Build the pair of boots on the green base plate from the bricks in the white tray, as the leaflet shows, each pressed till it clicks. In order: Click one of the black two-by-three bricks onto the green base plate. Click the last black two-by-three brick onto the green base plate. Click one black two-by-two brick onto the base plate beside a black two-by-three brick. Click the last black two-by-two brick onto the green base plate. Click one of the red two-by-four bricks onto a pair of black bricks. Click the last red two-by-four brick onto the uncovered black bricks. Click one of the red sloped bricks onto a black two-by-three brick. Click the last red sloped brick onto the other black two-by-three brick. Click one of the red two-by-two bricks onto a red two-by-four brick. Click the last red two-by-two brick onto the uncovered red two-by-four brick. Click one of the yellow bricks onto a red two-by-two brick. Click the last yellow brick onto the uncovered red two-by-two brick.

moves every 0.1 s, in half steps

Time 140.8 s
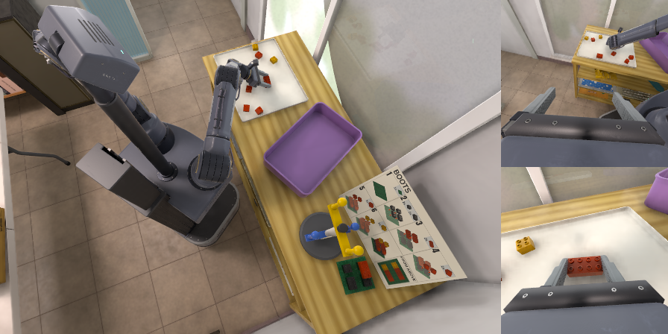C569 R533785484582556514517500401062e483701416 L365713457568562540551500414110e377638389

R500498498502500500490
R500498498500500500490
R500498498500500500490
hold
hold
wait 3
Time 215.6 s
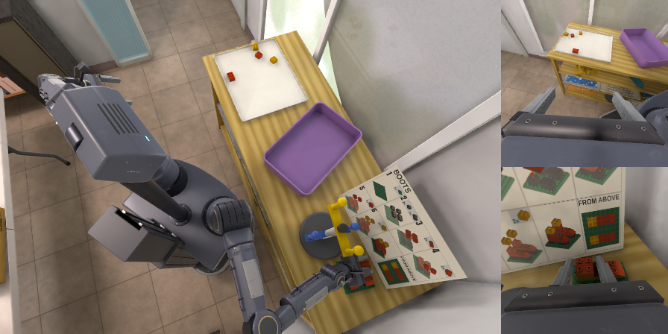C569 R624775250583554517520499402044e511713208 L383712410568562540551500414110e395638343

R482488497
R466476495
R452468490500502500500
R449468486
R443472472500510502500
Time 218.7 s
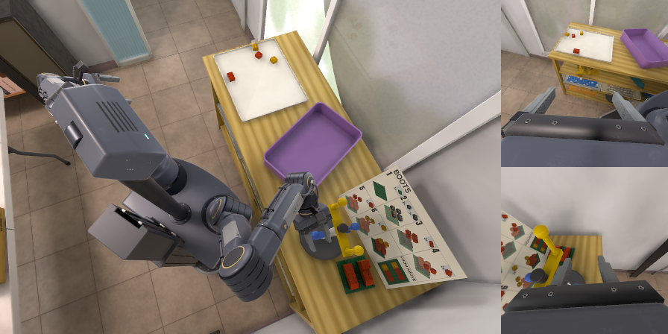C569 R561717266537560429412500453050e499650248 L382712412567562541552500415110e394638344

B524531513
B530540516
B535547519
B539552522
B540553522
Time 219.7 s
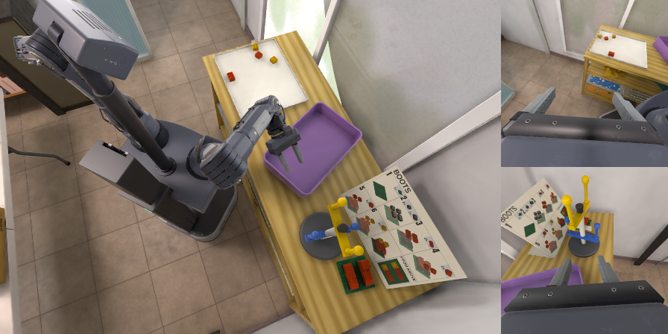C569 R544716335546559434418500443050e486650307 L348713456562562549562499422110e370638389

B508511504
hold
hold
hold
hold
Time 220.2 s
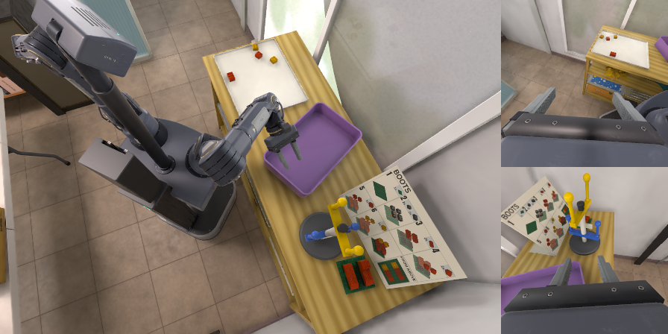C569 R544716336546560434418500442050e485650311 L347712457561562549563500422110e368638391

hold
hold
hold
R503500520500494500500
R508502546500488500500
R511506579500482498500
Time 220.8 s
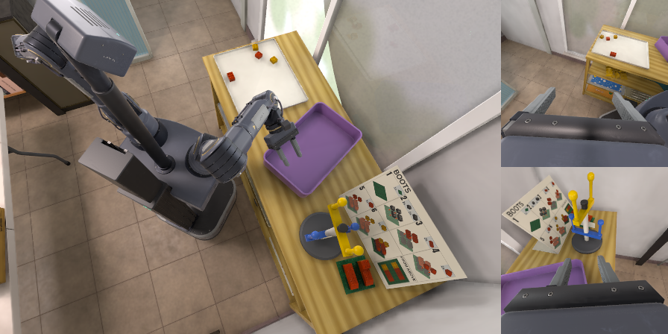C569 R544717340549559436421500439050e486649314 L347712457561562549563500422110e368638392

R510508600500478498500
R509512620500472500500
R507516626500470500500
R507518632500470500500
R505520632500468500500
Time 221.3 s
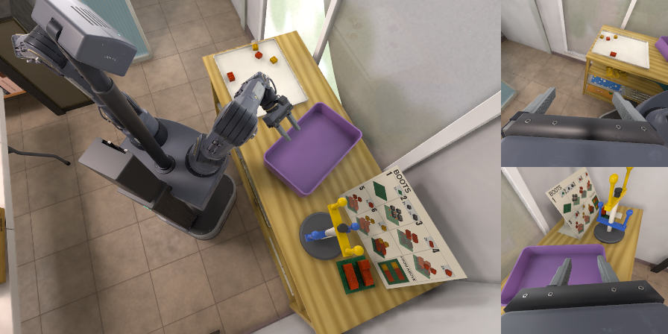C569 R547720370563559449437500422050e494643337 L347712457561562549563500422110e368638392

R503522630500468500500
R501524630502468500500
R499524628502468500500
R497526630502468500500
R495530630500468500500
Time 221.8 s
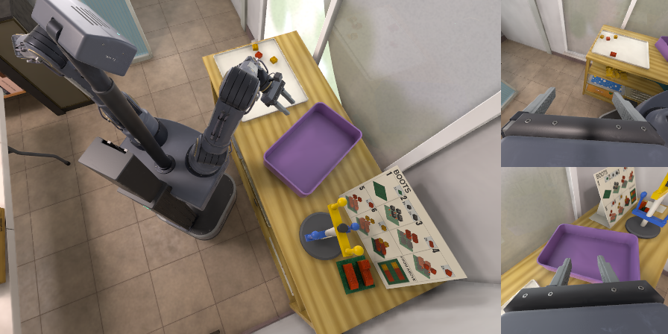C569 R547726404574559468461500408050e495643363 L347713457561562549563500422110e368638392

R493530630500466500500
R491532626500466500500
R489532624502468498500
R487534624502468498500
R483536625502466500500
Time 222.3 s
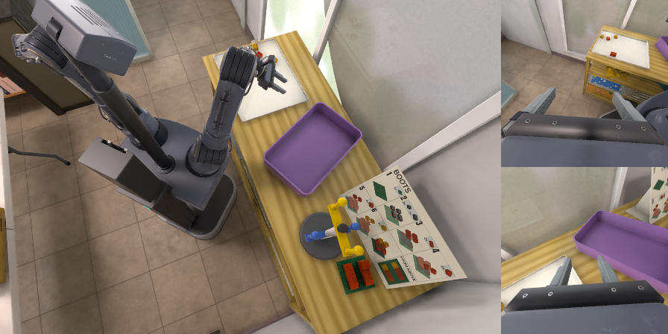C569 R544735438581558490488500401050e494649385 L347713457561562549563500422110e368638392

R483538623500466500500
R481540623500466498500
R477542623502466498500
R475544621502464500500
R473544617502464500500
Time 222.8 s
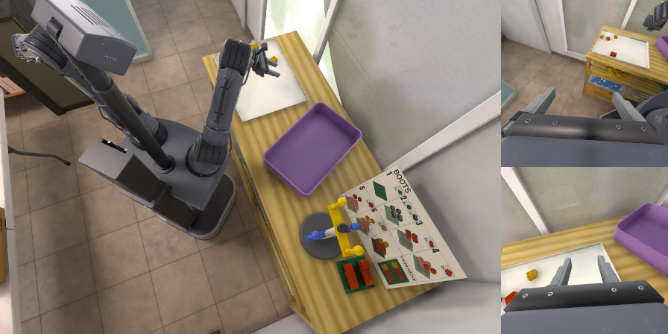C569 R538747470580558515518500402050e492660404 L347713458561562549563500422110e368638392

R471546615502466498500
R467548615502466498500
R463552615502464498500
R463554613502464498500
R462554609502464498500
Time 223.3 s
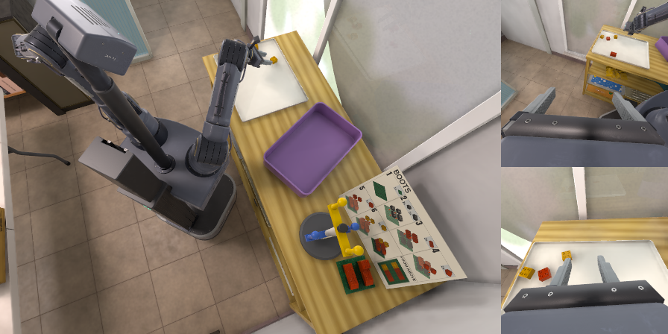C569 R529761500573557539547500412050e489675419 L347713458561562549563500422110e368638392

R460554600502466496500
R460552590502468496500
R465546577504472498500
R472536561504478498500
R480524543502484498500
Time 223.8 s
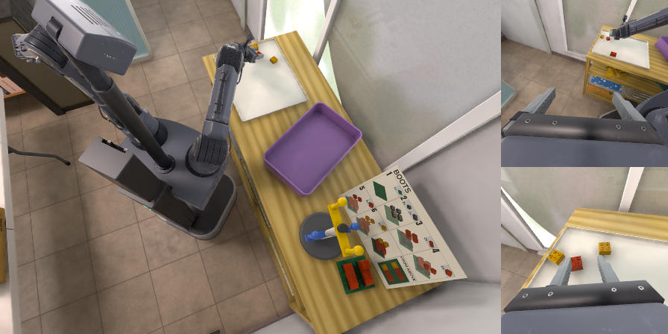C569 R519774523561555557568500426050e485692429 L347713458561562549563500422110e368638392

R487514529502488498500
R493506516
hold
hold
hold
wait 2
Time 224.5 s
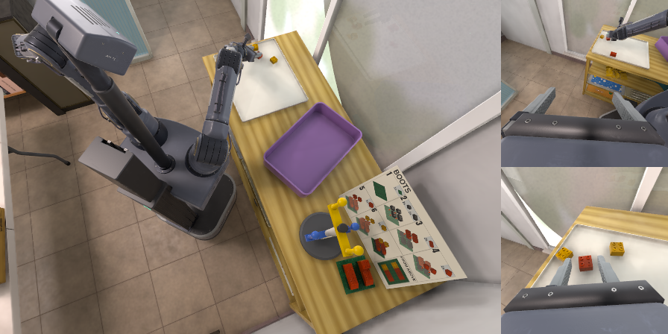C569 R517777527559554560571500430050e484696430 L347713458562562549563500422110e368638392

R502498494
hold
hold
hold
R512504508500494500500
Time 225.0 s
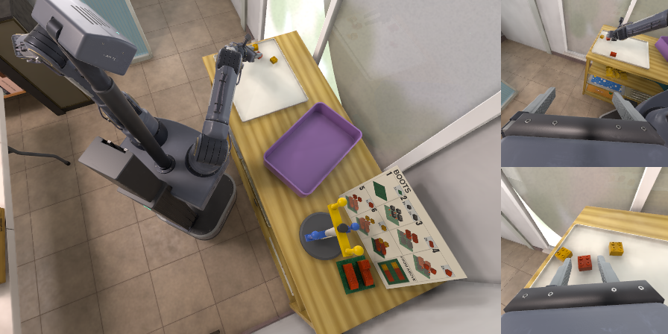C569 R517777527559554560572500430050e484695430 L347713458562562549563500422110e368638392

R521514517500490500500
R525528519500492502500
R515534515500494502500
R508530508
R504524500
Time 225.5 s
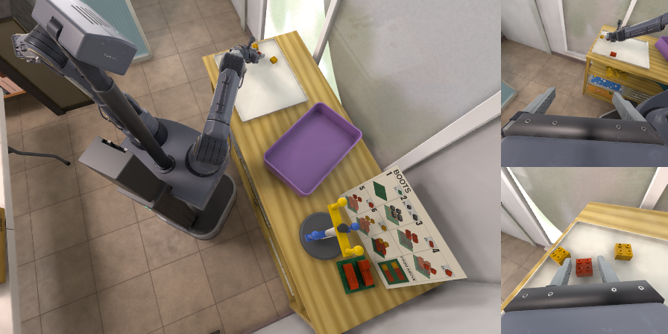C569 R522784531555555563576500434050e487703432 L347713458562562549563500422110e368638392

R502514498
hold
hold
R500496498500500500460
R500496498500500500460
R500498498500500500460
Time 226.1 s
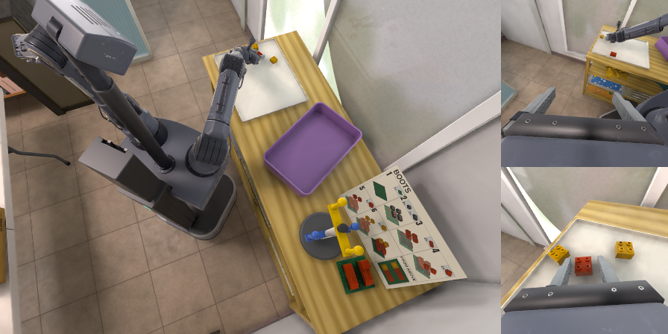C569 R522785531555555563576500434050e487704432 L347713458562562549563500422110e368638392

hold
R500498498500500500460
hold
hold
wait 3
R500478496
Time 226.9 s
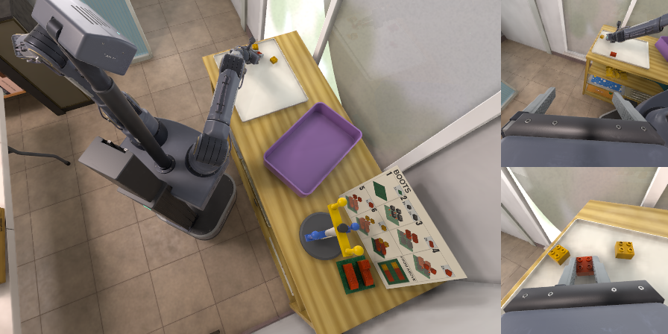C569 R522785531555555563576500434030e487704432 L347713458562562549563500422110e368638392

R500456496
R500438494
R502440490
R515438483498496502500
R531438469496490504500
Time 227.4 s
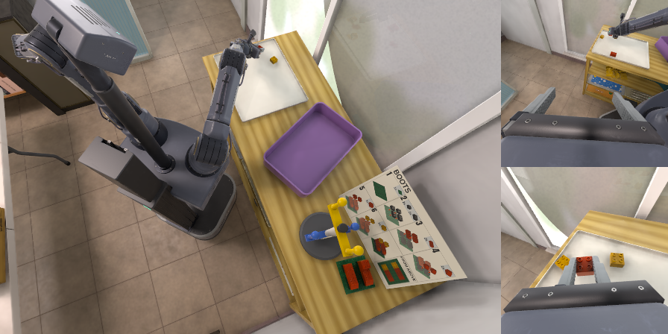C569 R522771529554555564576500435030e489693428 L347713458562562549563500422110e368638392

R558436446494482504500e560422444
R577434423492476506500e575412423
R592434400492474506500e580410403
R593442388494474506500e570420397
R591452376494474504500e562430392
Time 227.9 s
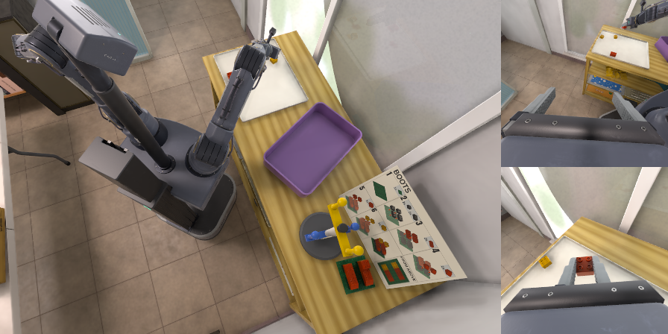C569 R541756509539561569587500451030e505672408 L347713457562562549563500422110e368638392

R587458367494474504500
R578468361496476502500
R572472359498480502500e551462384
R570476351500482500500e543468382
R558478352500484500500e518470397
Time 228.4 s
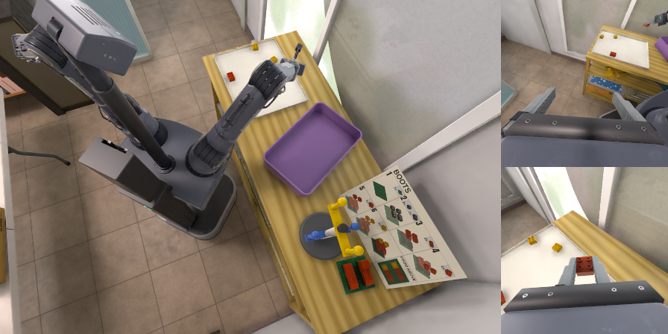C569 R561747474523564574595500469030e517659379 L347712457562562549562500422110e368638392

R552480348502486500500e506472400
R546480344502490500500
R538482343504492500500
R532480341504496498500
R525480339504498498500
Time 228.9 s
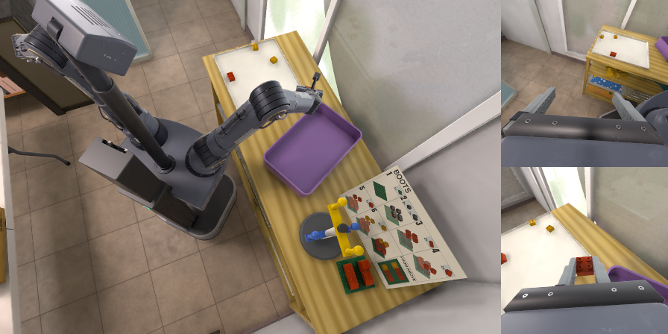C569 R572742435518561577597500478030e516652356 L347713457562562549563500422110e368638392

R516478341504502500500
R511476336504504500500
R505476338504508500500
R497474338502510500500
R490470339502514500500
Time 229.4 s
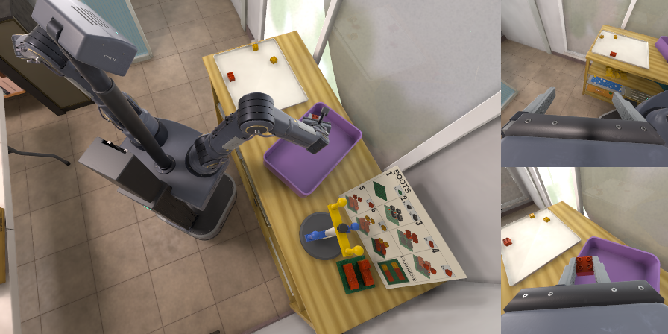C569 R574735393522558578596500473030e505646343 L347712457561562549563500422110e368638392

R484468343502516500500
R480466341502520500500
R474464343500524500500
R470462341498526500500
R466462341498528502500
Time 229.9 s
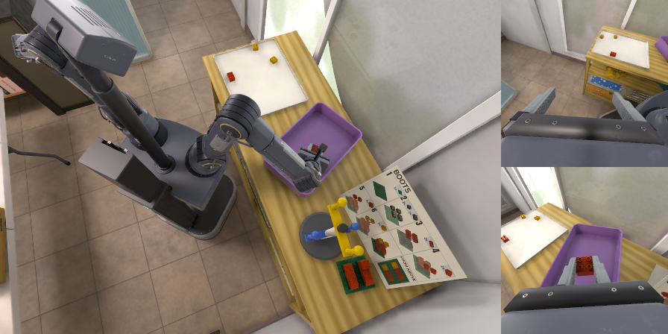C569 R568726353536557574590500456030e494642339 L347712457561562549563500422110e368638392

R467464339498530502500
R469466337498534502500
R473472339498534502500
R477480335498536502500
R483490331498536502500
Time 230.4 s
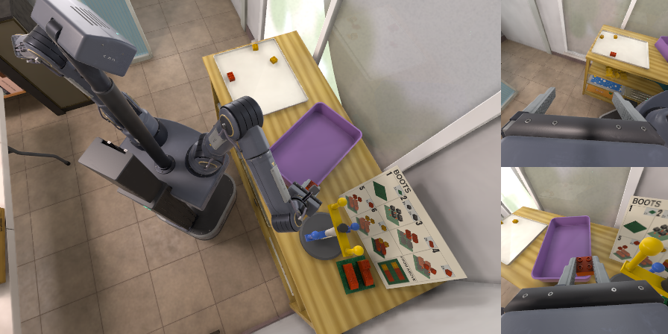C569 R560718312555558560573500432030e499644338 L347712457562562549563500422110e368638392

R493504330498536502500
R505516334498536502500
R521534339500536500500e575582417
R534550341500534498500
R550570354500534498500
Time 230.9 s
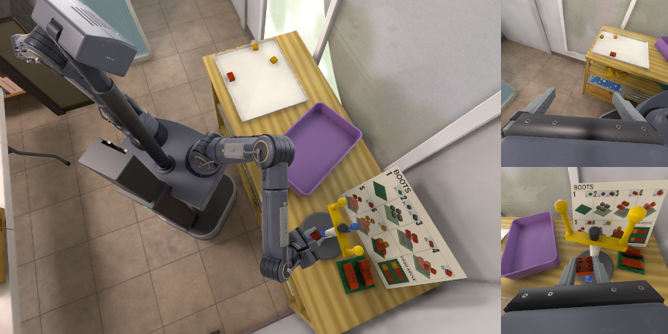C569 R562723270570559541550500413030e520663320 L347712457562562549563500422110e368638392

R563586370500532498500
R578602397500530496500
R587612419500526494500
R594618448500522494500
R589614472500520496500
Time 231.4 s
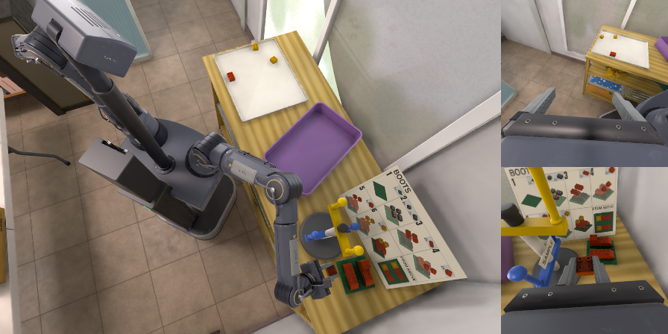C569 R581748245579556524529500404030e528687304 L347712457562562549562500422110e368638392

R577596489500516496500
R558572498500512498500
R534540501
hold
R502500502
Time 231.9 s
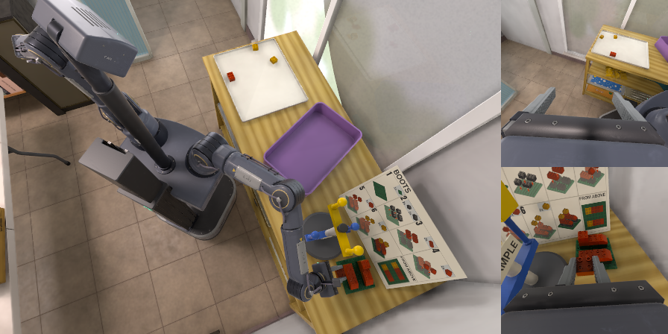C569 R593764243582555518521500402030e532698302 L347712457561562549563500422110e368638392

hold
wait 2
R498500504
R498500506
hold
hold
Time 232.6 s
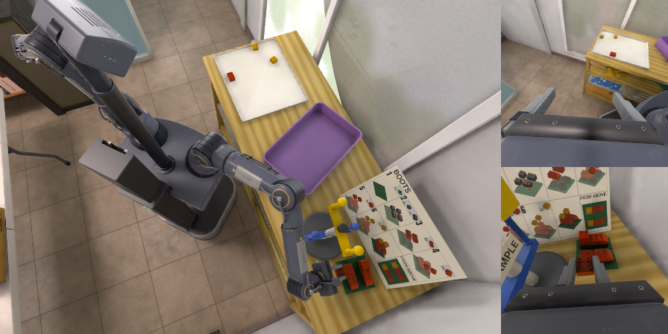C569 R593764244582555517521500402030e533698303 L347712457561562549563500422110e368638392

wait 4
R518506507
R540514512
R559522516500500498500
R561524514
R548526512
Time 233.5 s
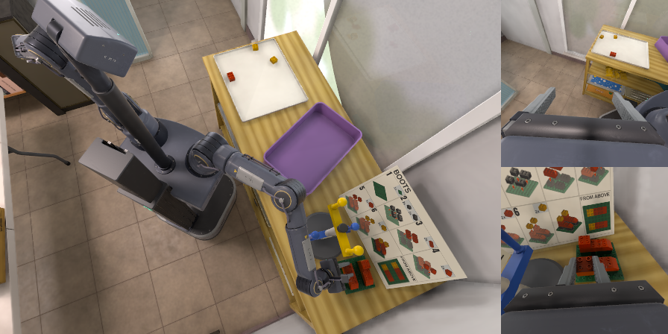C569 R603769246582554518521500402030e535703303 L347712457561562549563500422110e368638392

R530524507
R512518502
R502508502
R498502502
hold
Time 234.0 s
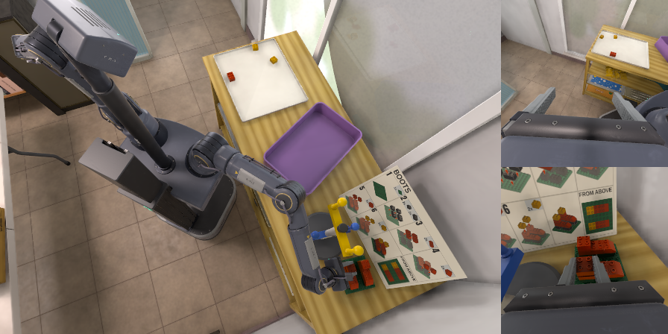C569 R607773247582554517521500402030e536707303 L347712457561562549563500422110e368638392

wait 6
R498498500
hold
hold
R498496502
hold
R498498502
hold
R500502502
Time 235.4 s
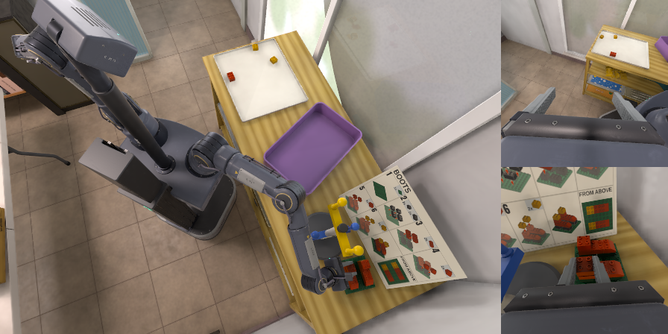C569 R607773247582554517521500402030e536707303 L347712457561562549563500422110e368638392

R500502502
R500502502
R498502500
R498504500
hold
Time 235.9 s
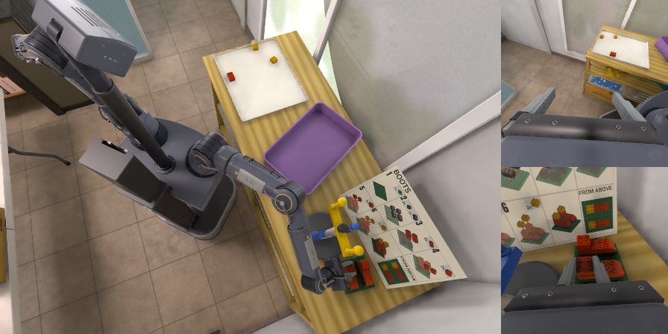C569 R607774247582554518521500402030e536708303 L347712457561562549563500422110e368638392

hold
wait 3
R498506502
R498510502500500502500
R498516502500500504500
R498522502
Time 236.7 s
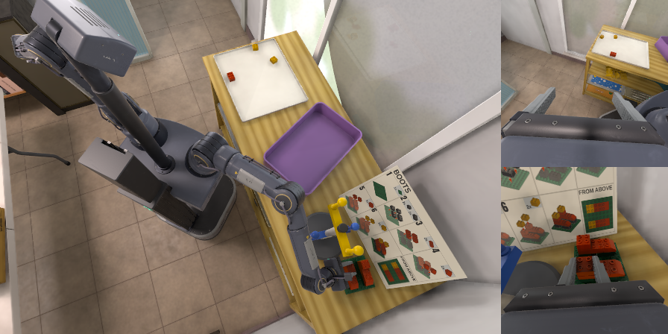C569 R607775247582554517521500402030e536709303 L347712457562562549563500422110e368638392

R498526502500500506500
R496526502
R496528502
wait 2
R496514502500500502500
R498502502500500500514
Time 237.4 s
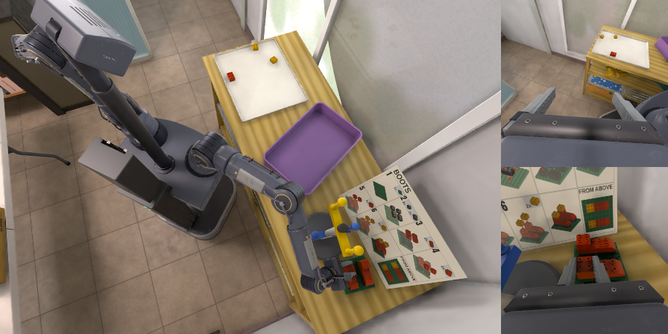C569 R607775247582554517521500402030e536709303 L347713457562562549563500422110e368638392

R498498502
hold
hold
hold
hold
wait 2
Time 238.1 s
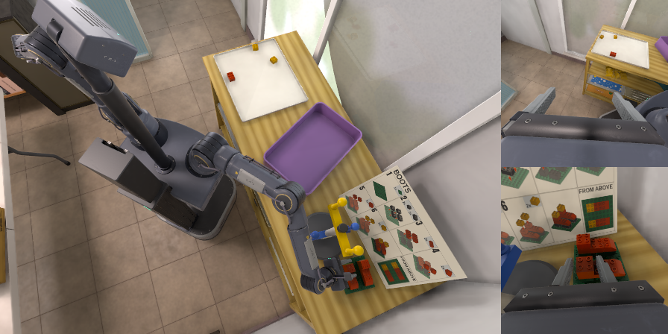C569 R607775247582554517521500402044e536708303 L347712457561562549563500422110e368638392

R484482497
R468466495
R458454492
R454454492
R444446494500498500500
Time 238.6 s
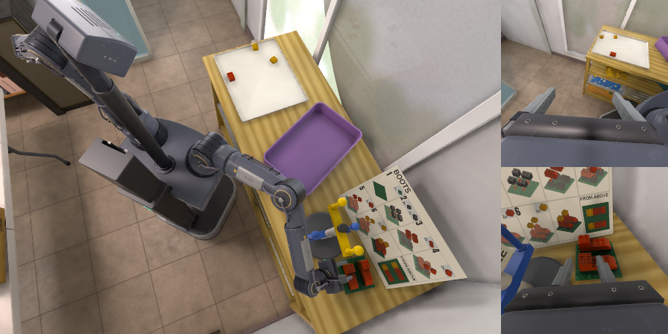C569 R598766245582554517521499402044e534701303 L347712457561562549563500422110e368638392

R432438495500496502503
R412418498500494502500
R398404506500494504504
R389394524500490504500
R386392543500488504500
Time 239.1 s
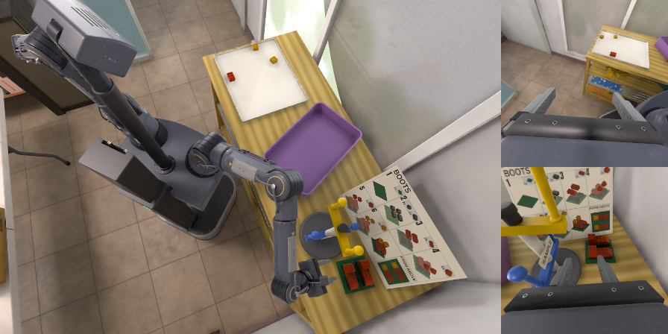C569 R574743247580556522526500404048e528683306 L347712457561562549563500422110e368638391

R395400570500484504500
R408408596500480504500
R427424625500476502500
R448442644500476502500
R474462655500474502500
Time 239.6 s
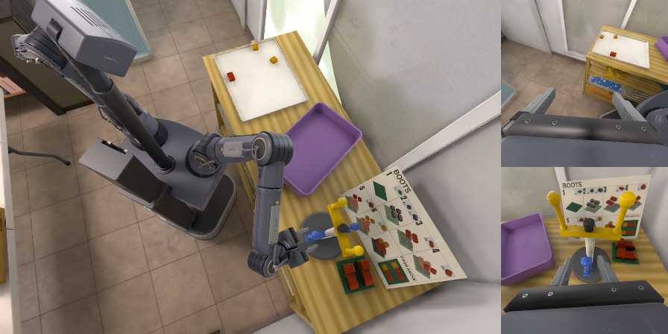C569 R555724276574558534542499409048e518659324 L347712457561562549563500422110e368638391

R491478662500472502500
R509496665500472502500
R523506667500472502500
R535516662500472504500
R542522656498474504500
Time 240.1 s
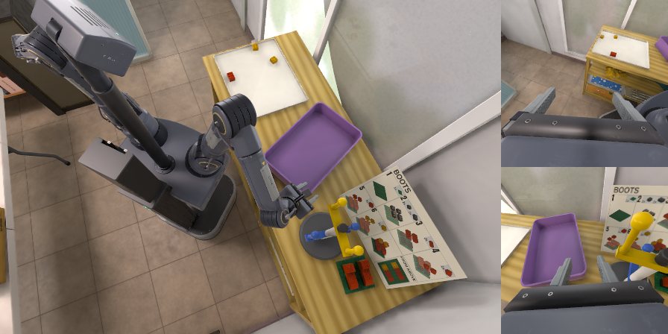C569 R560725317563559550562500422048e493642339 L347713457561562549563500422110e368638391

R546528656498476502500
R546530654498478502500
R546534650498478502500
R544534650498478502500
R540534650498480504500
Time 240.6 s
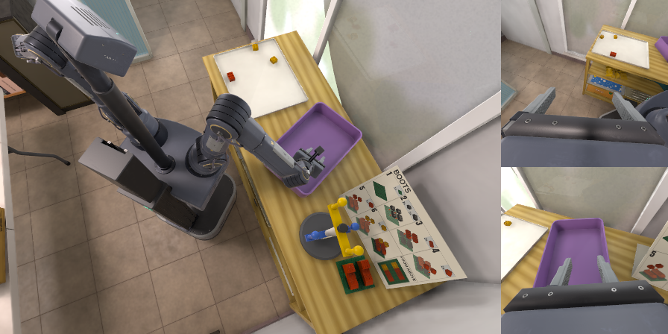C569 R572733357551561561577500436048e489641338 L347712457561562549563500422110e368638392

R536534654496482504500
R528532653496484504500
R520530659494484504500
R510528655494488504500
R504526658494488502500
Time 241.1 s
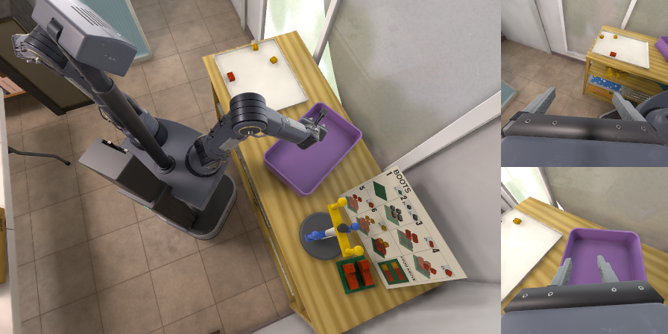C569 R577741396540566563585500447048e501645342 L347712457561562549563500422110e368638392

R496526658496490504500e556524540
R490526660496492504500
R482524653496496502500
R476524655496500502500
R470526651
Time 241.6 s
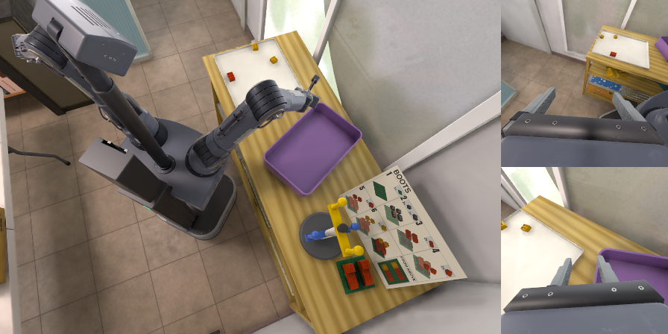C569 R573748437535570562587500451048e514651357 L347712457561562549563500422110e368638392

R464528651500504500500
R458530650502510500500
R456532646504514498500
R450536644504516496500e522560597
R450540636506518494500e512566603
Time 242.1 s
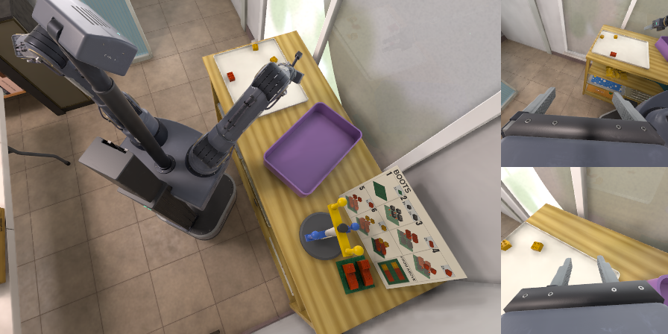C569 R562757475542568560582499443048e519662382 L347712457561562549563500422110e368638392

R440544640510520494500
R441548630512524492500
R433552625512526490500
R433554613512526488500
R438552594512524488500
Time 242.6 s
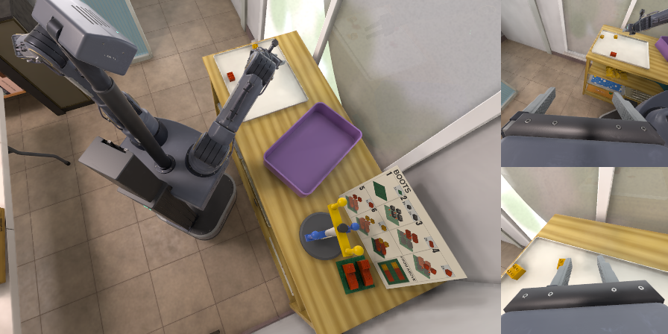C569 R545769508559559555569500427048e513683412 L347713458561562549563500422110e368638392

R445546574510520488500
R458536552508514490500
R471526535506510492500
R487514516
hold
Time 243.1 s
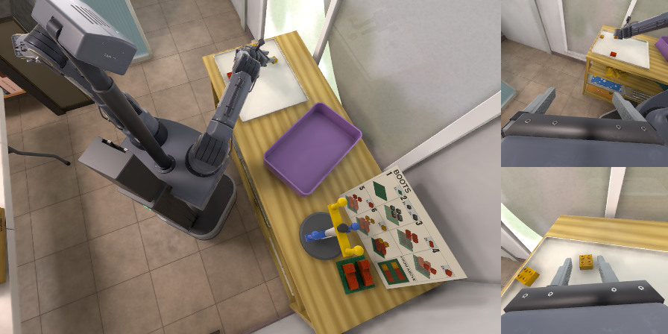C569 R537777519568552552561499421048e501698426 L347713458561562549563500422110e368638392

hold
hold
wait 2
R502498496
R504498496
hold
